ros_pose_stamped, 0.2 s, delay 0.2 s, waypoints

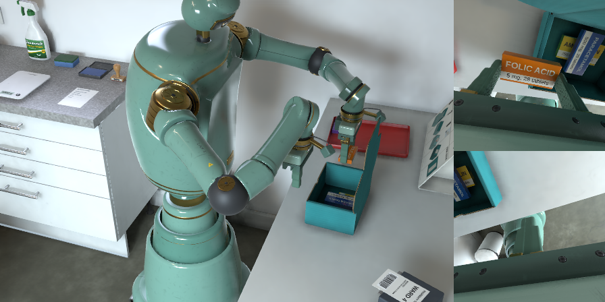R 406 -185 213, 0 -1 -100, -10 -100 1, 0. L 495 130 131, 0 1 -100, -8 -100 -1, 82. Base. Camera 666 -1429 1153, -29 78 -55, 94 33 -2
right_pose: {position: {x: 0.4058, y: -0.1845, z: 0.2126}, orientation: {x: 0.999, y: -0.048, z: 0.000, w: 0.003}}
right_gripper: {position: 0.0000}
left_pose: {position: {x: 0.4947, y: 0.1296, z: 0.1309}, orientation: {x: -0.999, y: 0.039, z: 0.001, w: 0.005}}
left_gripper: {position: 0.0824}
base: {forward: 0.0000, left: 0.0000, turn_left: 0.000}

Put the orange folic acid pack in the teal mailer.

right_pose: {position: {x: 0.4055, y: -0.1840, z: 0.2129}, orientation: {x: 0.999, y: -0.048, z: 0.000, w: 0.002}}
left_pose: {position: {x: 0.5014, y: 0.0256, z: 0.1240}, orientation: {x: -0.999, y: 0.037, z: -0.002, w: 0.003}}
left_gripper: {position: 0.0690}
base: {forward: 0.0003, left: 0.0001, turn_left: 0.000}
